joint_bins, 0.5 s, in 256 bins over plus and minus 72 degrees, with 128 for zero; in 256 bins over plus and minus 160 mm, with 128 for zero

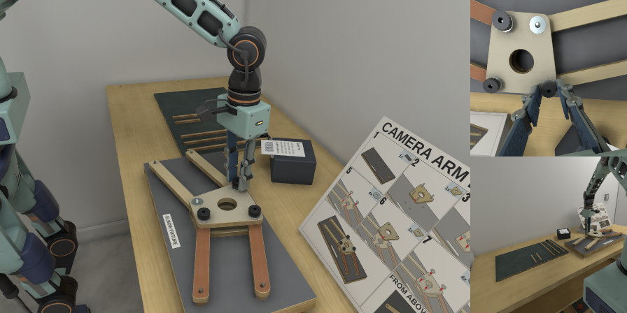R joints 37 53 8 71 -7 57 -47, 547 -333 101, 0 0 -100, -33 95 0, 30. Torso joints 440. Base. Camera 302 -897 541, 33 78 -53, 93 -36 5

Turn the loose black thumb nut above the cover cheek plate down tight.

140 130 149 128 108 130 39 55 128 128 128 128
